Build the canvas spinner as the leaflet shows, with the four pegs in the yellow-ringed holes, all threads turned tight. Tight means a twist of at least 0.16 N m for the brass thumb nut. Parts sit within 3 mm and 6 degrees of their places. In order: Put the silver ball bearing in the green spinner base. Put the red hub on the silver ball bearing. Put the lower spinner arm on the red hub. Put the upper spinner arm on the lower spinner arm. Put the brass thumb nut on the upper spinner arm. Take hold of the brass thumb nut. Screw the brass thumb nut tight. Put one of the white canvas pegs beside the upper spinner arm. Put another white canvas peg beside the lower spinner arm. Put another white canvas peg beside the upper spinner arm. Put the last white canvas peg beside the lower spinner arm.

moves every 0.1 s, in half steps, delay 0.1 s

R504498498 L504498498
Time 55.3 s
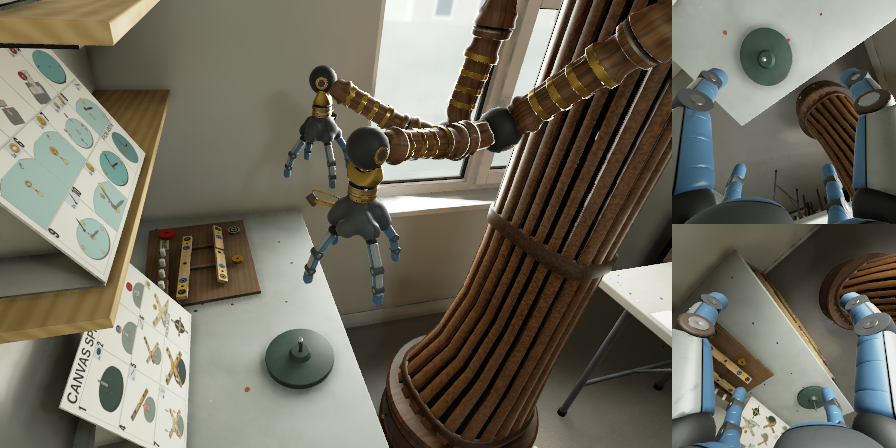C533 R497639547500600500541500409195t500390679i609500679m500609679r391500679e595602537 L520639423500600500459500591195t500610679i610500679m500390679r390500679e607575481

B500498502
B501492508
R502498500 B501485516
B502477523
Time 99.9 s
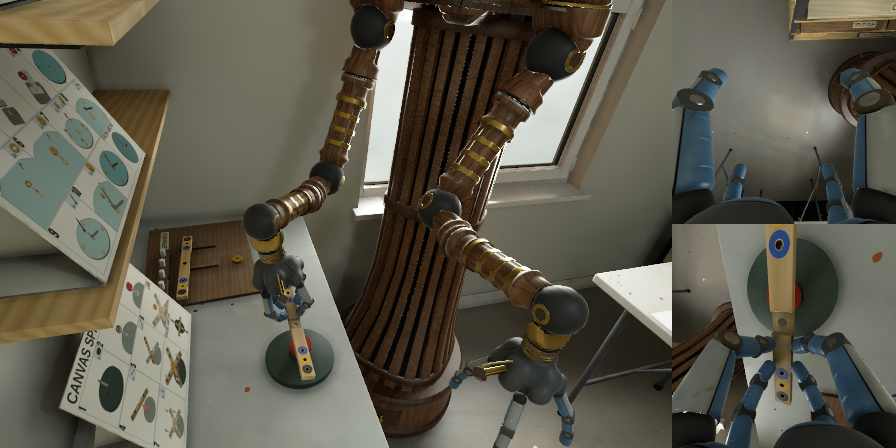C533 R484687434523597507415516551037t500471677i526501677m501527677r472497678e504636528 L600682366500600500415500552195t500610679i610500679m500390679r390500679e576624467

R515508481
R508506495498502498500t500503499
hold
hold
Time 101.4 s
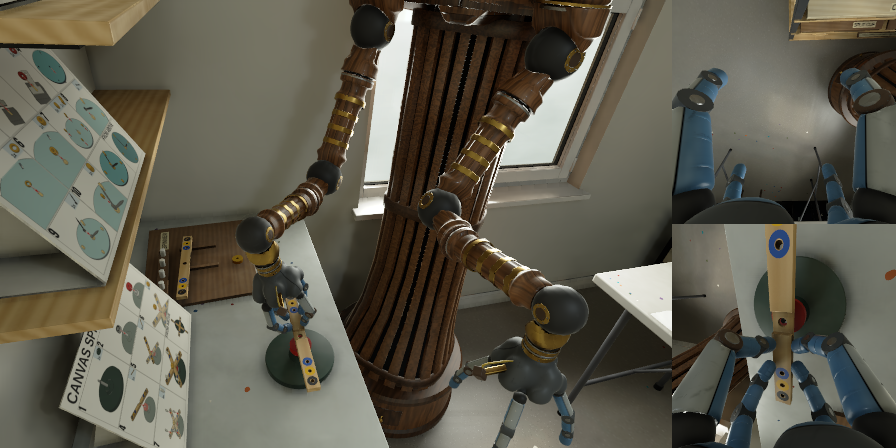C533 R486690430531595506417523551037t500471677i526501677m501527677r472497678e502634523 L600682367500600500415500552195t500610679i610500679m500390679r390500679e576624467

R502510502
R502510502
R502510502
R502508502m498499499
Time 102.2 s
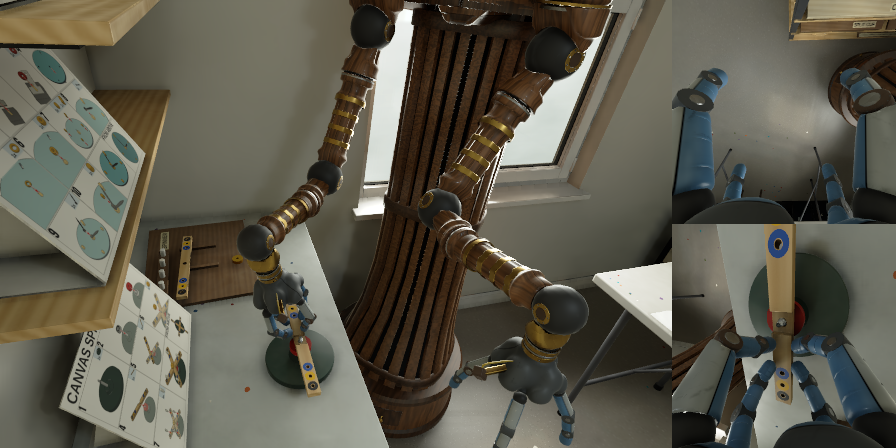C533 R487696430531595506417523551037t500471677i526501677m501528677r472497678e502634523 L600682367500600500415500552195t500610679i610500679m500390679r390500679e576624467

R500502502i496499498
Rt500501499
hold
Ri497499499m498497499
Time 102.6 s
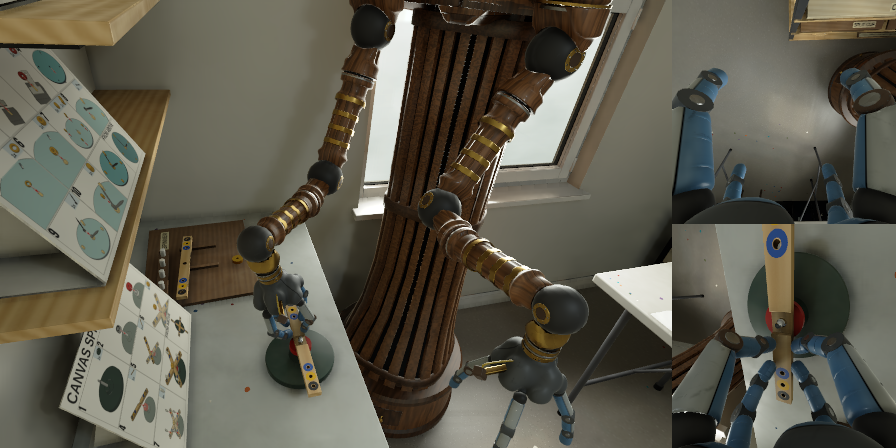C533 R487696430531595506417523551037t500471677i526501677m502527677r472497678e502634524 L601682367500600500415500552195t500610679i610500679m500390679r390500679e576624467

hold
R502500502502500500500i498499499m499498499r503502499
R502500502502502500500t500501500i499500500m500499500r501500500
Rt500499500i501500500m500501500r499500500
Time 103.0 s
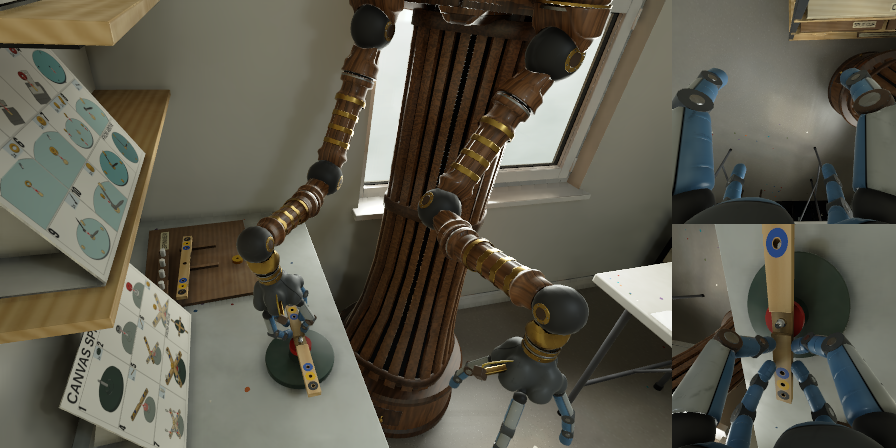C533 R487696430531595507418523552037t500471677i526501677m502527677r472497678e502634523 L601682367500600500415500552195t500610679i610500679m500390679r390500679e576624467

R500500502500504502500t500498500i502500500m500502500r498500500
R500498502t500497500i503500500m500503500r497500500
Rt500497500i503500500m500503500r496500500
R502490500t500490501i510499501m499509501r490501501
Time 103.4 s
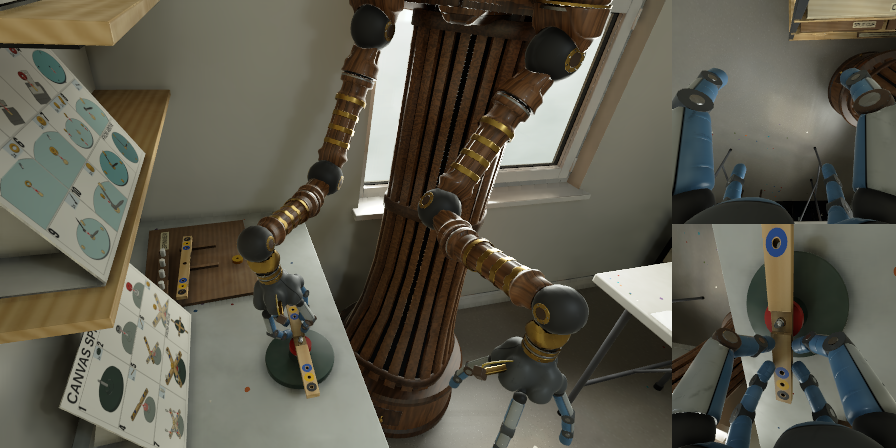C533 R487696430530595506419523553041t500468677i528501677m502529677r470497678e503634524 L600682367500600500415500552195t500610679i610500679m500390679r390500679e576624467

R502476500t500487501i514499501m499513501r487502501
R498462504t500491501i513499501m499512501r489503501
R489456513t500496501m499508501
R474460526500500502500
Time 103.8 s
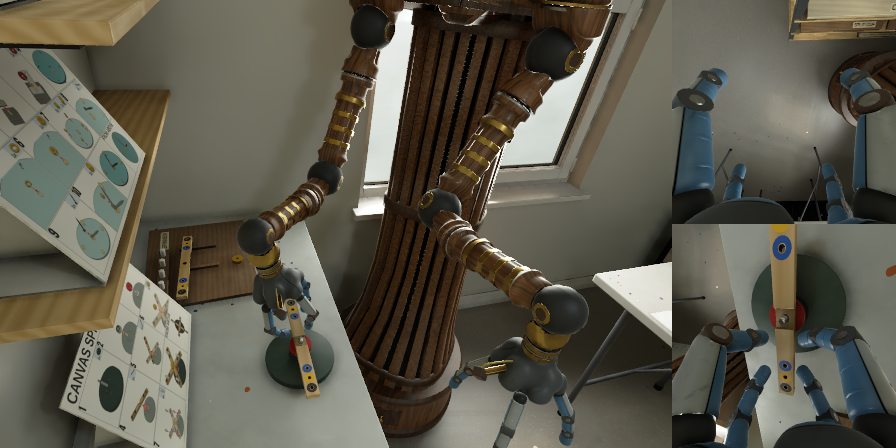C533 R486690431530595506418522553065t500456678i542500678m501542678r458499679e502634524 L600682366500600500415500552195t500610679i610500679m500390679r390500679e576624467

R448474546500500504500
R433486559500500506500r499500500
R435492559498500506500e486506531
R440496556500500506500e475502532
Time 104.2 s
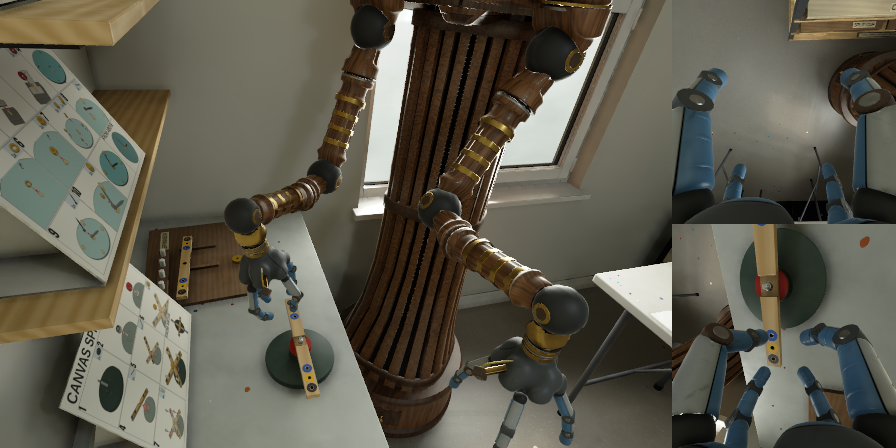C533 R474685441527596505418520553068t500456679i544500678m500544679r456500679e502636529 L600682367500600500415500552195t500610679i610500679m500390679r390500679e576624467

R437500557502500506500e469500534
R433498559500498506500e467500536
R429498561500500506500e471500536
R425498567500500506500e475500534
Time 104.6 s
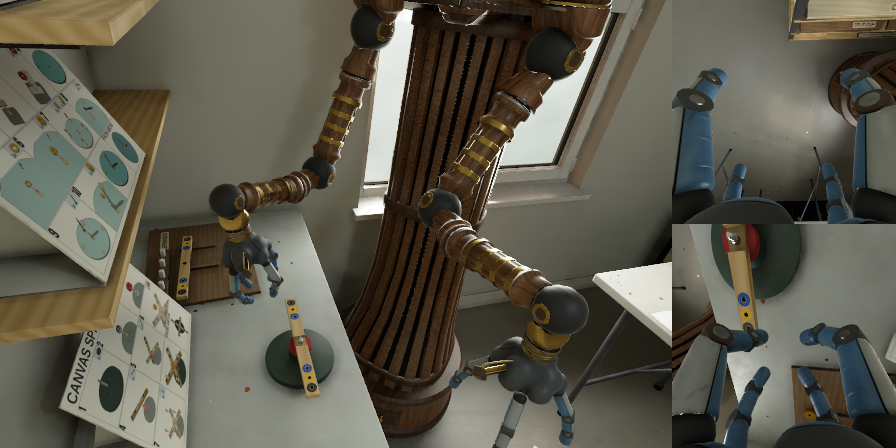C533 R459685453522597504417517553068t500456679i544500678m500544679r456500679e497637538 L600682367500600500415500552195t500610679i610500679m500390679r390500679e576624467

R422498570500500506500e482500531
R420498570499500508500e486500527
R420498570499500508500e486498523
R422498570499500508500e486498521
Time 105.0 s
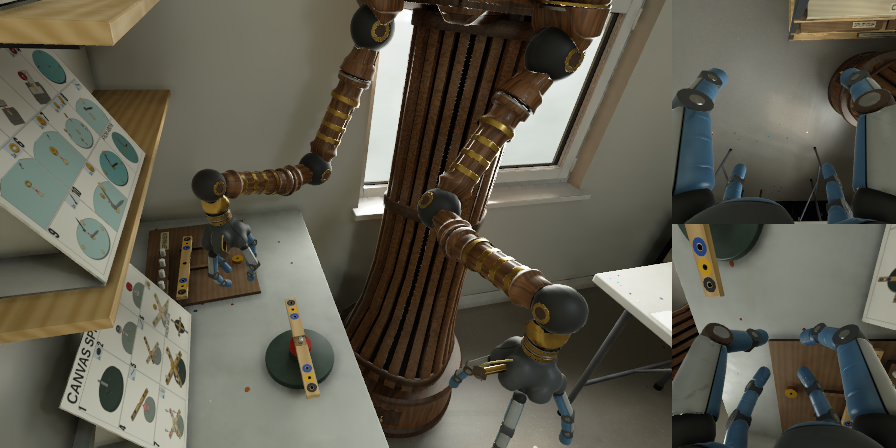C533 R441685469518598502416514553068t500456679i544500678m500544679r456500679e494638546 L600682367500600500415500552195t500610679i610500679m500390679r390500679e576624467

R422498570499500508500e485496519
R422500570499500508500e481496519
R420498570499500508500
R420498570499500508500
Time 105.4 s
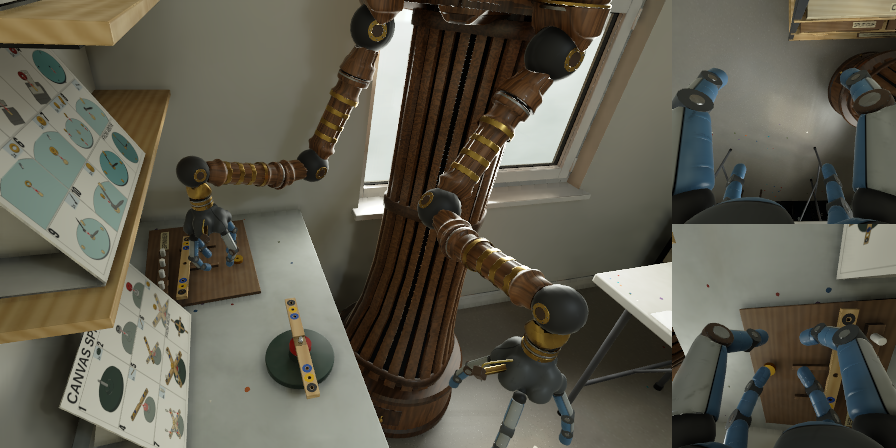C533 R423685485513599501415510552068t500456679i544500678m500544679r456500679e492637551 L600682367500600500415500552195t500610679i610500679m500390679r390500679e576624467

R420498570499500510500
R422500570499498510500
R425504568499500508500
R425510568499500508500e468486522
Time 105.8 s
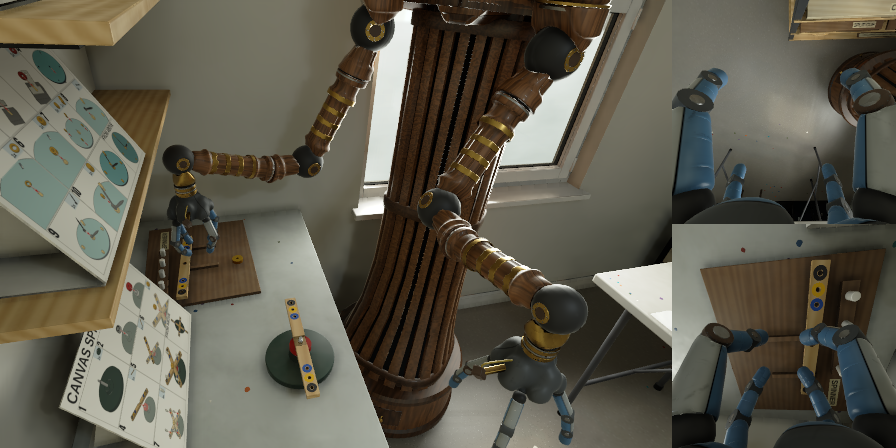C533 R405686500507600500415506552068t500456679i544500678m500544679r456500679e487636555 L600681367500600500415500552195t500610679i610500679m500390679r390500679e576624467

R429520563499500508500
R446530550499500508500
R465534533499500508500
R485530517
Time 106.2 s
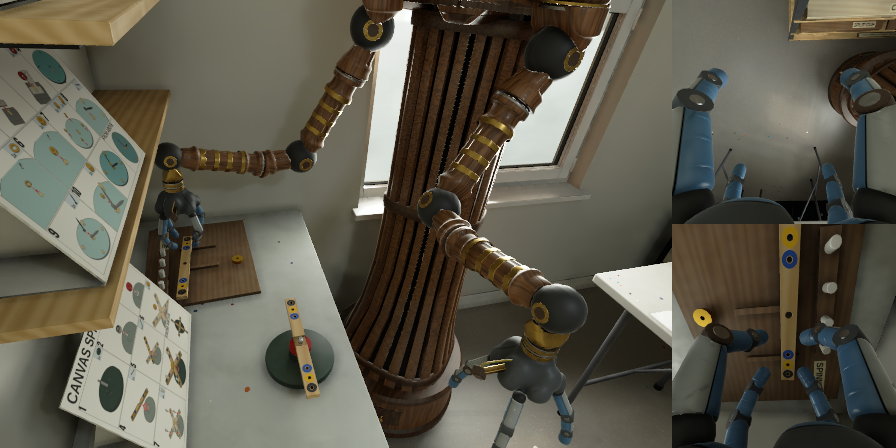C533 R390692513503600499414503552068t500456679i544500678m500544679r456500679e482634559 L600681367500600500415500552195t500610679i610500679m500390679r390500679e576624467

R498520506
hold
hold
R504498500500500502500
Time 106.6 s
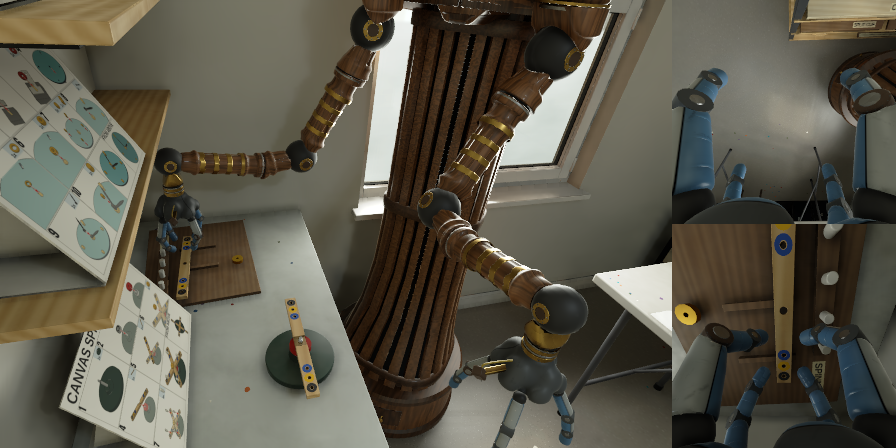C533 R389696514501600499415501552068t500456679i544500678m500544679r456500679e482634560 L600682367500600500415500552195t500610679i610500679m500390679r390500679e576624467

R502498500
R502502500
R504512500
R504526500
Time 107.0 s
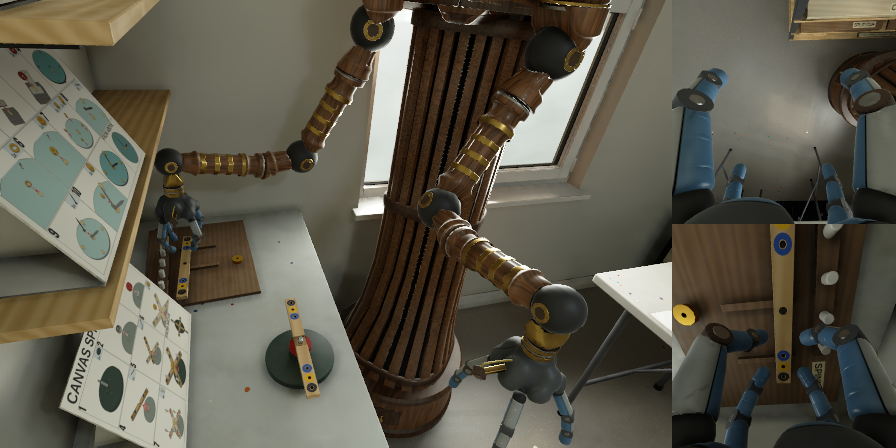C533 R389697514501600499415501552068t500456679i544500678m500544679r456500679e482634560 L600681367500600500415500552195t500610679i610500679m500390679r390500679e576624467

R504536500
R504536500
R504528500502500502500
R502516500
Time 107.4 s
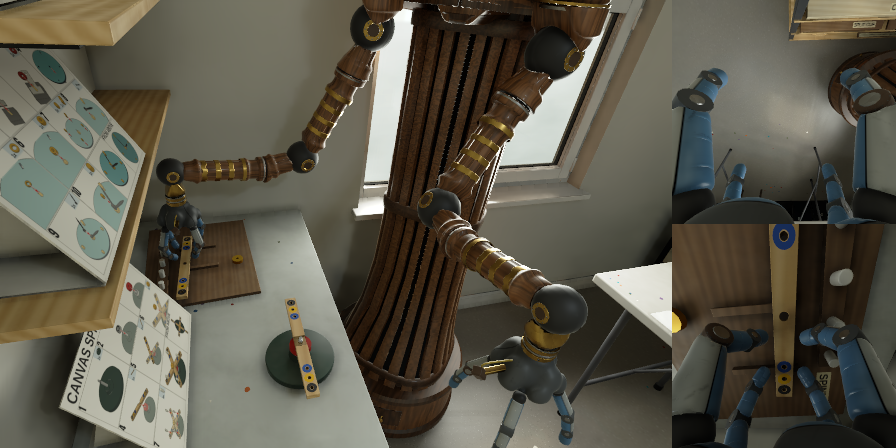C533 R389705514501600500415501552068t500456679i544500678m500544679r456500679e483634559 L600682367500600500415500552195t500610679i610500679m500390679r390500679e576624467

hold
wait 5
R504496500
hold
hold
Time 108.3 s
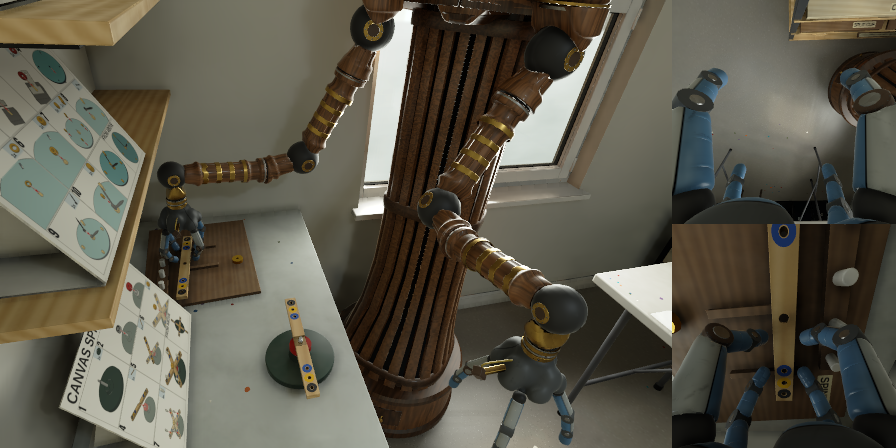C533 R389706514500600500414500552068t500456679i544500678m500544679r456500679e483635559 L600682367500600500415500552195t500610679i610500679m500390679r390500679e576624467

R504498500500498500500t500502500i499500500m500498500r502500500
Rt500505500i496500500m500495500r505500500
Rt500505500r505500500
R502496500500502500500t500505500i496500501m500495500r505500500
Rt500505500i496500501m500495500r505500500
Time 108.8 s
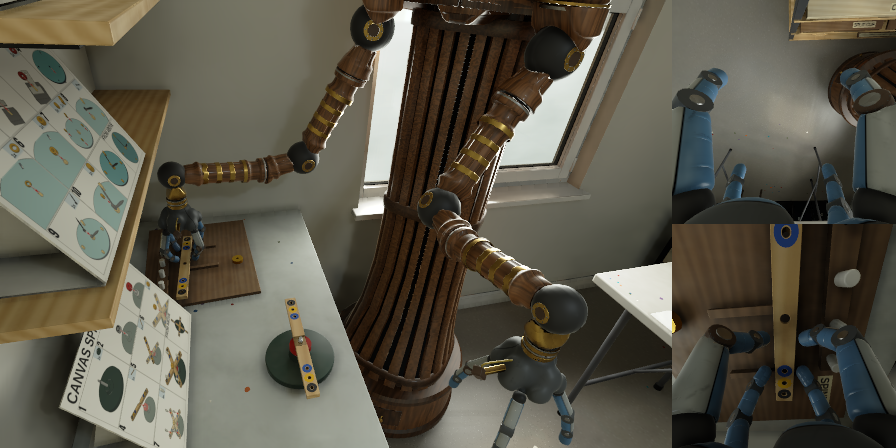C533 R389706514500600500414500551060t500460679i541500678m500540679r459500679e483635559 L600682367500600500415500552195t500610679i610500679m500390679r390500679e576624467

R502498500500502500500t500505500i496500500m500495500r505500500
Rt500505500i494500500m500495500r505500500
Rt500505500i494500500m500495500r505500500
R502496500500498500500t500505500i495500500m500495500r505500500
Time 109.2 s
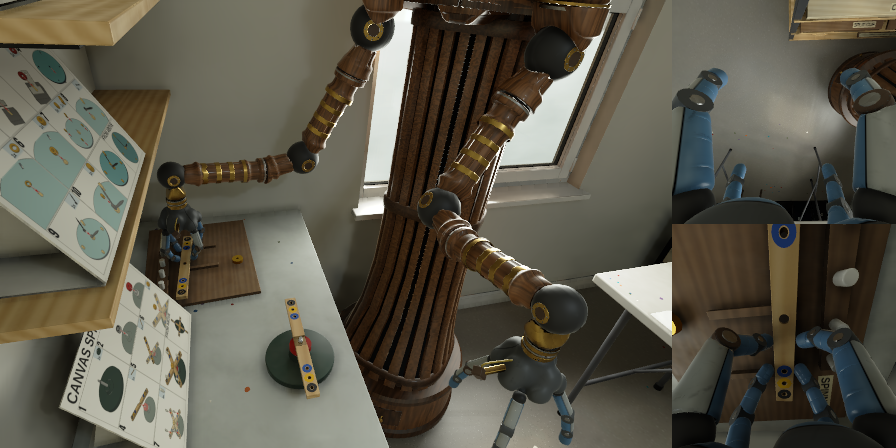C533 R389706514500600500415500552049t500466679i536500679m500535679r465500679e483634559 L600682367500600500415500552195t500610679i610500679m500390679r390500679e576624467

Rt500499500i498500500m499500500r505500500
Rt500502498i496499498m499496498r503500498
Rt500506497i491499496m499492496r507501496
hold
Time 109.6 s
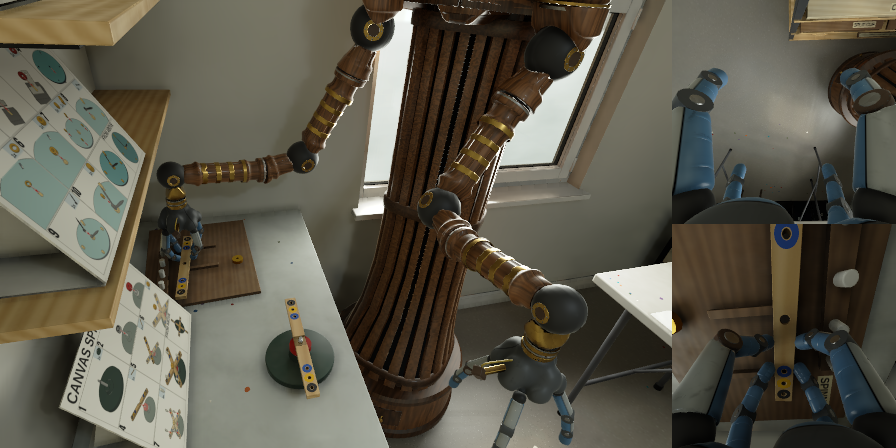C533 R389706514501600500414500552046t500467679i534501680m501533679r468499679e483634559 L600682367500600500415500552195t500610679i610500679m500390679r390500679e576624467

hold
Ri493497497
hold
Rr505502498
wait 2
R504482502
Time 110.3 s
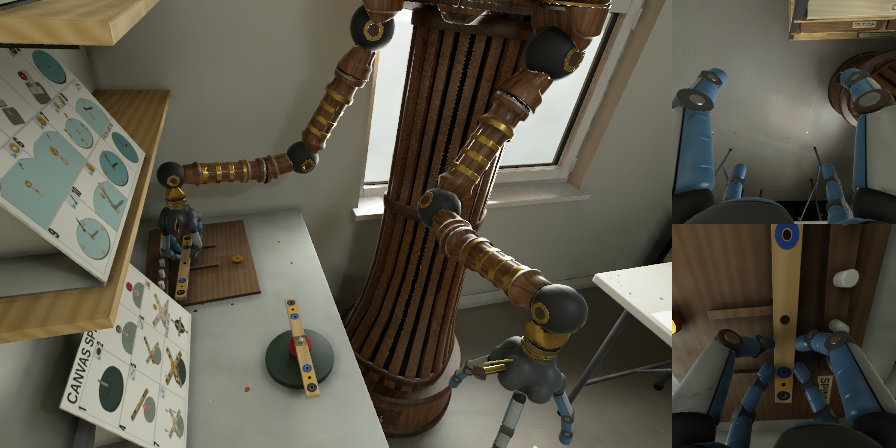C533 R389706514501600500414500552042t500469678i532502678m501532678r469499678e483634559 L600682367500600500415500552195t500610679i610500679m500390679r390500679e576624467

R504464500
R506442498500494500500
R511426491500486500500i493496497m498494498r505503498e489496507
R526426472500478500500
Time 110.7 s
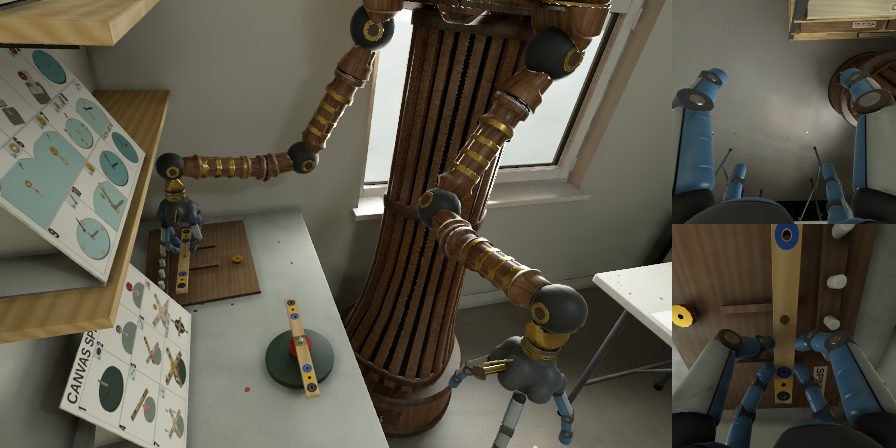C533 R390697513500600500413500549042t500469678i532502678m501531678r469499678e483635559 L600682367500600500415500552195t500610679i610500679m500390679r390500679e576624467

R544440453500472500500
R561462436500468498500
R570478427500466498500
R572490423500466498500i493495497m497494498r505503498
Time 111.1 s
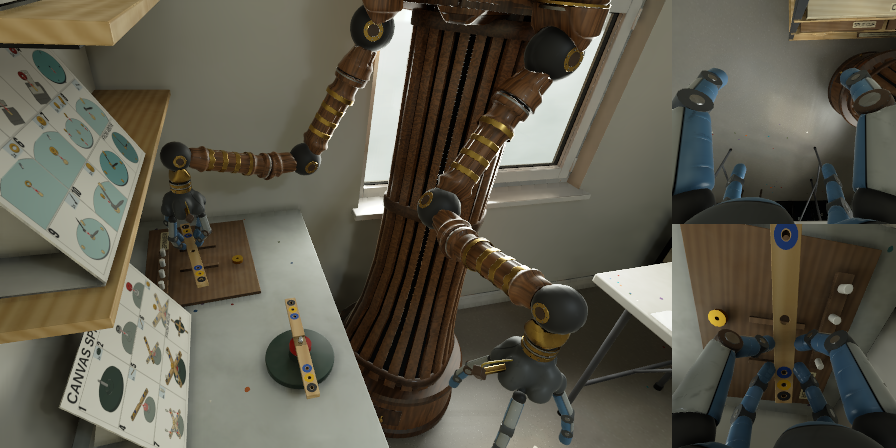C533 R400686502500600500404500528042t500469678i532501678m501531678r469499678e485636558 L600682367500600500415500552195t500610679i610500679m500390679r390500679e576624467

R572496425500466498500
R572498425498466500500
R570498425498466500500e505500484
R570498425500466498500e497498484
